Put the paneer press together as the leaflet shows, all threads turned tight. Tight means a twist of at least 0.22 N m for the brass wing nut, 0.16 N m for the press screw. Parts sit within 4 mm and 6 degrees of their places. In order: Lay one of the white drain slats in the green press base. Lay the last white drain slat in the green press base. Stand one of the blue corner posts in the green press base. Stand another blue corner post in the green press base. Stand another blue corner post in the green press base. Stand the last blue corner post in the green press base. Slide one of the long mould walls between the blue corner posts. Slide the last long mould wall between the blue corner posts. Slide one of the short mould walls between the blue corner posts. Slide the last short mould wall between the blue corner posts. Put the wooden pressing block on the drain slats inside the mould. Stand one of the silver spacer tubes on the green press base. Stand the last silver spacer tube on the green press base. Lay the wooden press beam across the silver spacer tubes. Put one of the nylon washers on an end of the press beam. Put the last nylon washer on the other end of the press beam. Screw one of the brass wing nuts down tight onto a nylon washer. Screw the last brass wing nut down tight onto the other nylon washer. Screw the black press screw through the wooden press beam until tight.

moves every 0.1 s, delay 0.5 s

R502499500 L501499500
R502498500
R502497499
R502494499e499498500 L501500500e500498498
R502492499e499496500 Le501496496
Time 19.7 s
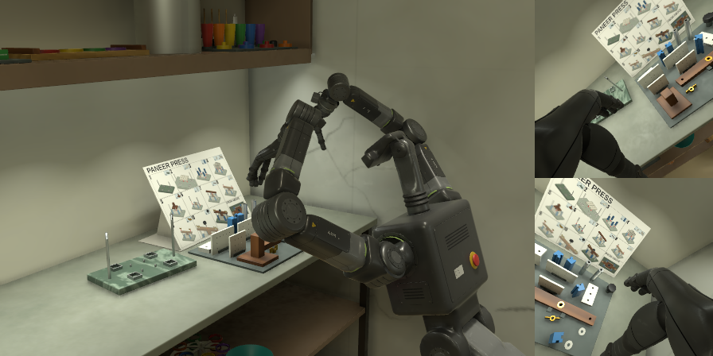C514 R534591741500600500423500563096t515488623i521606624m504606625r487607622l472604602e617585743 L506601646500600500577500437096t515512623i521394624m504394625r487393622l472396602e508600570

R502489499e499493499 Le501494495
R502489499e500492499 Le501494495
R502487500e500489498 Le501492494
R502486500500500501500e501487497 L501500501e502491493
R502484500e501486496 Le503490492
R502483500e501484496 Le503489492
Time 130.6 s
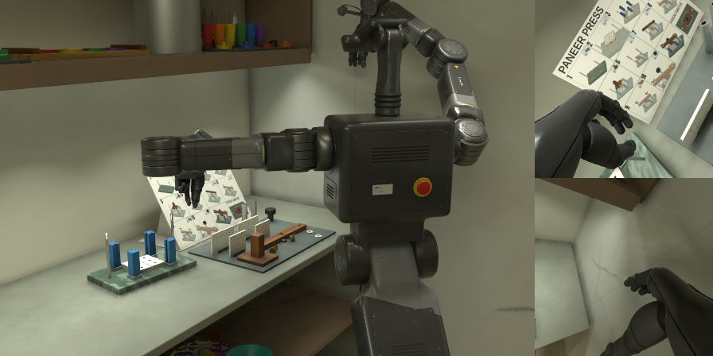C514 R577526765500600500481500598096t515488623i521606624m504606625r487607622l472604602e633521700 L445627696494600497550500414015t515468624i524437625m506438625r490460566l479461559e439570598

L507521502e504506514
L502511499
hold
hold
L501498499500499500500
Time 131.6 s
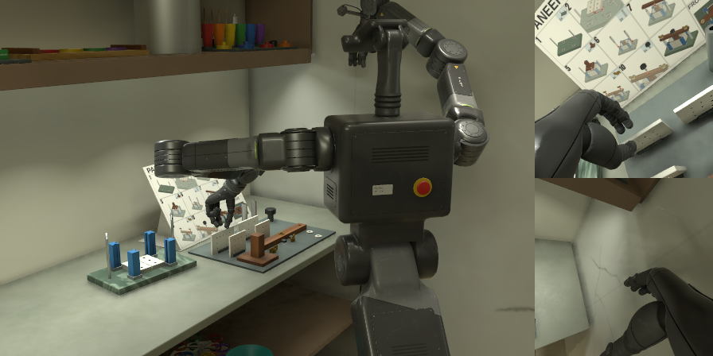C514 R577526765500600500481500598096t515488623i521606624m504606625r487607622l472604602e633521700 L464648708500600500581500442017t515469624i524437626m506437625r490460566l479461560e440579631

L500499499
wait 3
L501506499
L501514499
L501518498
L501515499t500498500i500504500m500503500
L501509499t500496500i500506500m500505500
Lt500496500i500506500m500505500
L501500499t500496500i500506499m500505500
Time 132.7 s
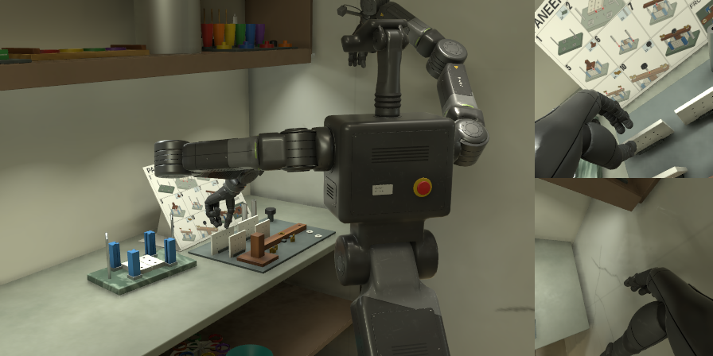C514 R576526765500600500481500598096t515488623i521606624m504606625r487607622l472604602e633521700 L463649707500600500582500443017t515469624i524437626m506437625r490460566l479461560e440579631

Lt500496500i500506499m500505500
Li500506500m500505500
Lt499500500i499500500m500503500
Lt500492497i499503498m500502498r500500499l500500499
Lt502484494i498506496m499505496r500500497l500500497
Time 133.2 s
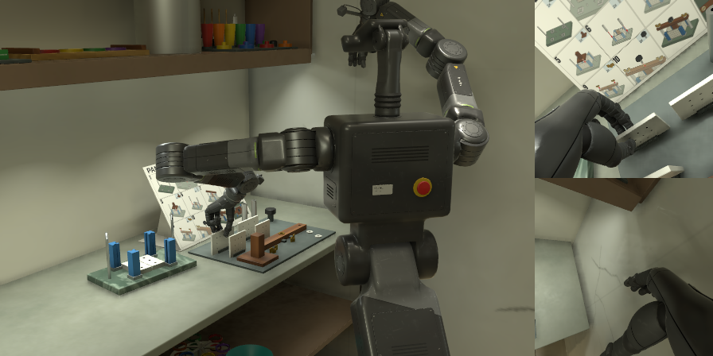C514 R576526765500600500481500598096t515488623i521606624m504606625r487607622l472604602e633521700 L463655707500600500582500443009t515466624i524443626m506442625r490460566l479461560e440582632

Lt502480492i498509496m499507495l501500497
Lt502482493m499508496r500500497
Lr500500497l501499497
Li498510496
Lr500500497l500500498
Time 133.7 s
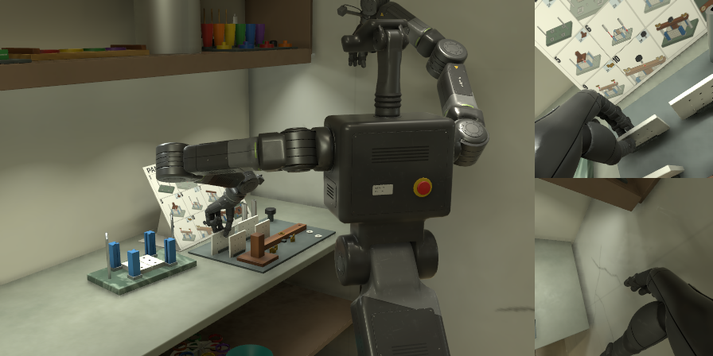C514 R577526765500600500481500598096t515488623i521606624m504606625r487607622l472604602e633521700 L464655707500600500582500443003t515465624i523446626m507446625r490460566l479461560e440582632

Lr500500497l500500498
L501497500
L501489499r500499497l500499498
L500479498
L493468492500501500500
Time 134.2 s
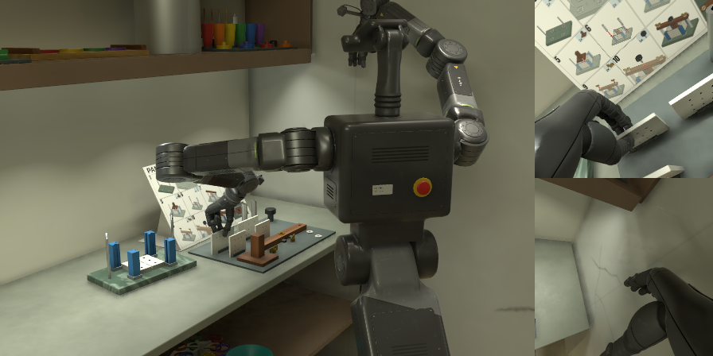C514 R576526765500600500481500598096t515488623i521606624m504606625r487607622l472604602e633521700 L463656707500600500582500443001t515462623i523446625m506446625r490460561l479460555e440582632

L485461484r500499499l500499499
L473460472500502500500
L464462463500503500500
L457467457500503500500r499499499
L455472454500503500500
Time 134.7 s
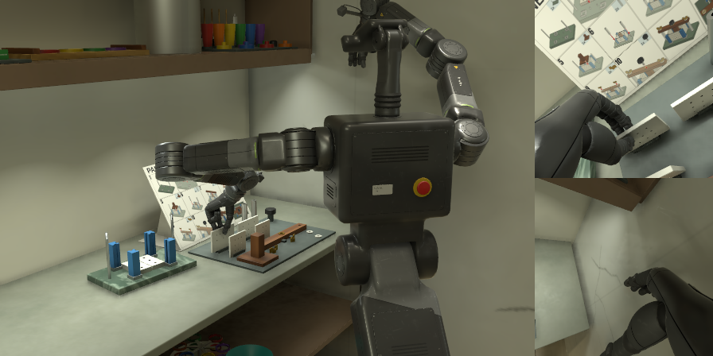C514 R576526766500600500481500598096t515488623i521606624m504606625r487607622l472604602e633521700 L463652707500600500582500443001t515462623i524447625m506446625r490459557l479459552e440581631

L454477453500503500500e510488426
L454481453500504500500
L453486452500504500500
L453491453500503500500
L458496457500503500500
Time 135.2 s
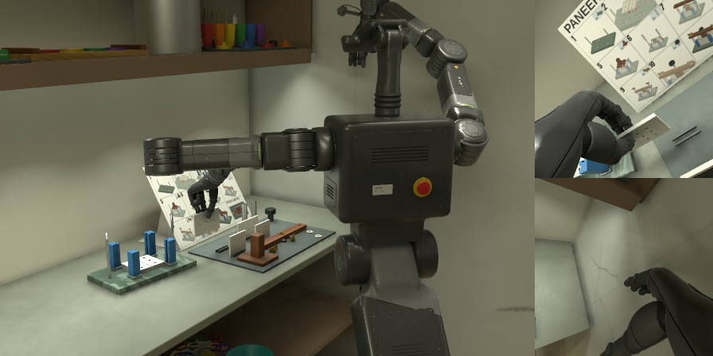C514 R576526765500600500481500598096t515488623i521606624m504606625r487607622l472604602e633521700 L450635693500600500580500440001t515462623i524447625m506446625r490458556l478458551e438572607

L464501465
L475508475500502501500
L486511486
L494508494
hold
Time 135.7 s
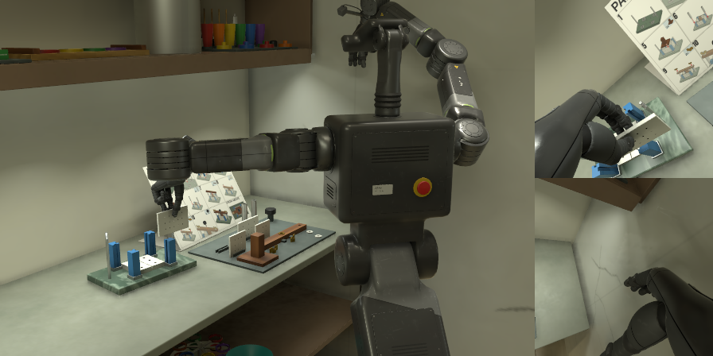C514 R577526765500600500481500598096t515488623i521606624m504606625r487607622l472604602e633521700 L428627669501600500576500435001t515462623i524447625m506446625r490458556l478458551e448567574

hold
L502499500
hold
L501500501
L501501502501498501500
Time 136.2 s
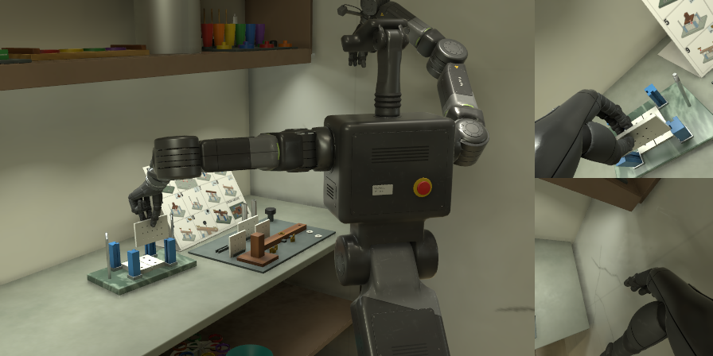C514 R577526765500600500481500598096t515488623i521606624m504606625r487607622l472604602e633521700 L417630657500600500574500433001t515462623i524447625m506446625r490458556l478458551e453564565

L501502502e500505499
L501501501501499501500
hold
hold
hold
